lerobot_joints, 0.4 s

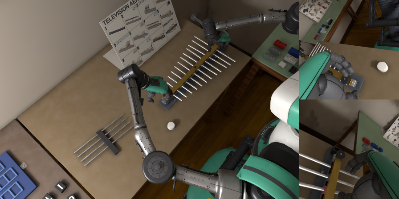R joints 120 45 -113 95 82 -111 146, 519 -301 924, 1 -1 -100, -21 -98 0, 46, tips 15 16 125, 24 77 125, 7 78 125, -10 41 66, -22 40 59. L joints 95 31 -75 69 119 -99 -87, 528 105 940, -1 -1 -100, 63 77 -1, 37, tips 15 -21 124, 24 -72 125, 6 -73 125, -10 -41 66, -22 -40 59. Torso joints 195. Base. Camera 232 502 1835, 32 -37 -87, -75 -66 0
{"right_j1.pos": 119.6, "right_j2.pos": 45.3, "right_j3.pos": -112.8, "right_j4.pos": 95.3, "right_j5.pos": 82.2, "right_j6.pos": -111.3, "right_j7.pos": 146.5, "right_grip.pos": 48, "right_thumb_x.pos": 15.0, "right_thumb_y.pos": 16.5, "right_thumb_z.pos": 124.6, "right_index_x.pos": 23.8, "right_index_y.pos": 77.3, "right_index_z.pos": 125.3, "right_middle_x.pos": 6.7, "right_middle_y.pos": 77.7, "right_middle_z.pos": 125.3, "right_ring_x.pos": -10.3, "right_ring_y.pos": 40.5, "right_ring_z.pos": 65.6, "right_little_x.pos": -21.5, "right_little_y.pos": 39.7, "right_little_z.pos": 58.7, "left_j1.pos": 94.6, "left_j2.pos": 30.9, "left_j3.pos": -74.9, "left_j4.pos": 68.8, "left_j5.pos": 118.9, "left_j6.pos": -98.9, "left_j7.pos": -86.7, "left_grip.pos": 38, "left_thumb_x.pos": 14.6, "left_thumb_y.pos": -20.7, "left_thumb_z.pos": 124.0, "left_index_x.pos": 23.8, "left_index_y.pos": -72.5, "left_index_z.pos": 125.2, "left_middle_x.pos": 6.3, "left_middle_y.pos": -72.8, "left_middle_z.pos": 124.9, "left_ring_x.pos": -10.0, "left_ring_y.pos": -40.7, "left_ring_z.pos": 65.7, "left_little_x.pos": -21.7, "left_little_y.pos": -39.5, "left_little_z.pos": 59.2, "t1.pos": 194.6, "forward.pos": 0.0, "left.pos": 0.0, "turn_left.pos": 0.0}

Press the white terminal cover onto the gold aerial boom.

{"right_j1.pos": 124.7, "right_j2.pos": 38.1, "right_j3.pos": -117.5, "right_j4.pos": 110.1, "right_j5.pos": 78.6, "right_j6.pos": -100.1, "right_j7.pos": 137.3, "right_grip.pos": 48, "right_thumb_x.pos": 15.0, "right_thumb_y.pos": 16.0, "right_thumb_z.pos": 124.5, "right_index_x.pos": 23.8, "right_index_y.pos": 77.4, "right_index_z.pos": 125.2, "right_middle_x.pos": 6.8, "right_middle_y.pos": 78.1, "right_middle_z.pos": 125.1, "right_ring_x.pos": -10.4, "right_ring_y.pos": 40.6, "right_ring_z.pos": 65.7, "right_little_x.pos": -21.4, "right_little_y.pos": 38.7, "right_little_z.pos": 59.9, "left_j1.pos": 92.5, "left_j2.pos": 51.9, "left_j3.pos": -72.7, "left_j4.pos": 88.1, "left_j5.pos": 119.0, "left_j6.pos": -80.8, "left_j7.pos": -60.7, "left_grip.pos": 38, "left_thumb_x.pos": 14.8, "left_thumb_y.pos": -20.5, "left_thumb_z.pos": 124.0, "left_index_x.pos": 23.8, "left_index_y.pos": -72.8, "left_index_z.pos": 125.0, "left_middle_x.pos": 6.3, "left_middle_y.pos": -72.8, "left_middle_z.pos": 124.9, "left_ring_x.pos": -10.0, "left_ring_y.pos": -40.7, "left_ring_z.pos": 65.8, "left_little_x.pos": -21.4, "left_little_y.pos": -39.5, "left_little_z.pos": 58.9, "t1.pos": 195.4, "forward.pos": 0.0, "left.pos": -0.1, "turn_left.pos": 0.0}
